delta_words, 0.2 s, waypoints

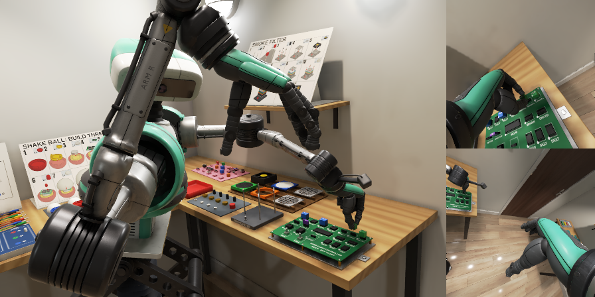R 54 102 471, 0 100 -1, 100 0 6, 96, tips 15 -12 123, 21 106 124, 4 106 125, -13 107 122, -28 104 102. L 322 423 850, 6 100 5, -78 8 -62, 2, tips 15 -34 124, 16 -58 125, 6 -44 67, -10 -41 59, -22 -40 54. Base. Camera 486, -2 21 98, 100 9 0

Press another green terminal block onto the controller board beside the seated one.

R right 0 L down 1 tipaway 0 close 2t500494499i501506498m500500501r500500501l500500501 B500500500
